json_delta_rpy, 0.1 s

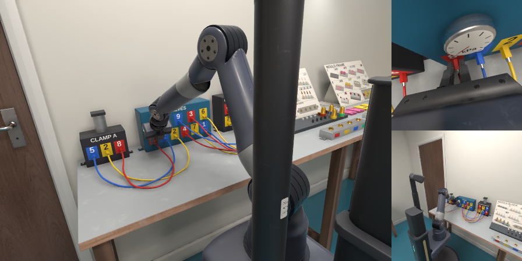R 627 131 53, 64 1 -77, 1 -100 -1, 15. Base. Camera -257 366 398, 85 -42 -33, -47 -88 -7

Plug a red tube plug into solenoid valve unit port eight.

{"arm": {"grip": 0.00}}
